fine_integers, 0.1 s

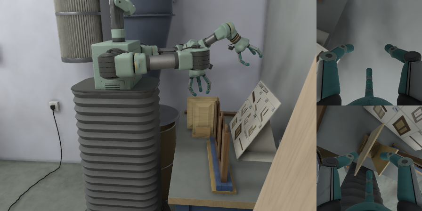R 430 129 232, 21 1 -98, 0 -100 -1, 59, tips 0 -39 146, 33 19 146, -32 18 146. L 737 334 387, 71 19 -68, 17 89 42, 82, tips 0 49 147, 42 -25 147, -42 -25 147. Base. Camera 382 -1265 600, -13 94 -31, 99 13 -2
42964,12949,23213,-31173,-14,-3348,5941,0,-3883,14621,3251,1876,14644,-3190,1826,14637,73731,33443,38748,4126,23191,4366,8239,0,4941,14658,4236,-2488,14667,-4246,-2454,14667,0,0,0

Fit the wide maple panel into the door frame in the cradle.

43282,13179,21714,-31142,58,-3331,4938,0,-3341,14515,2556,1451,14432,-2500,1452,14427,73733,33451,38749,4130,23195,4373,8257,0,4935,14700,4192,-2479,14691,-4225,-2464,14678,-7,-2,2
